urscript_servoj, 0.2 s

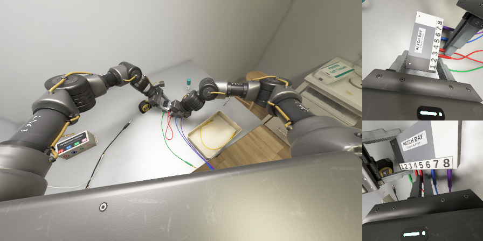R joints 67 25 -89 101 -46 -24 -13, 522 -11 20, 26 52 -81, -22 -79 -58, 7. L joints 77 10 -98 54 -55 28 -147, 593 11 21, -17 -58 -79, -96 28 0, 70. Torso joints 728. Base. Head -8 58. Camera 116 -9 609, 52 -7 -85, -14 -99 0
servoj([1.1733, 0.4344, -1.5603, 1.7656, -0.8024, -0.4235, -0.2265]) # right
rq_move(240) # right
servoj([1.3460, 0.1700, -1.7175, 0.9481, -0.9517, 0.4918, -2.5632]) # left
rq_move(93) # left
set_torso([0.728])
set_base([0.000, 0.000, 0.0000])
set_head([-0.1381, 1.0200])

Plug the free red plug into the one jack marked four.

servoj([1.1744, 0.4340, -1.5598, 1.7619, -0.8025, -0.4203, -0.2280]) # right
rq_move(216) # right
servoj([1.3411, 0.1583, -1.7278, 0.9308, -0.9487, 0.4929, -2.5694]) # left
rq_move(116) # left
set_base([0.000, 0.000, 0.0001])
set_head([-0.1367, 1.0202])
